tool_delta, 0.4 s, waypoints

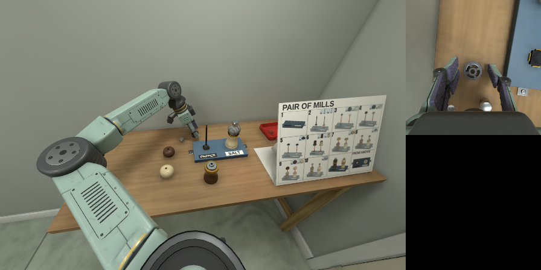R -41 447 540, 36 93 10, 27 0 -96, 55. Base. Head -9 41. Camera 1339, 0 66 75, 100 0 0

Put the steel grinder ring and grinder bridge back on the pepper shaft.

R498500506 B500500500 E500500
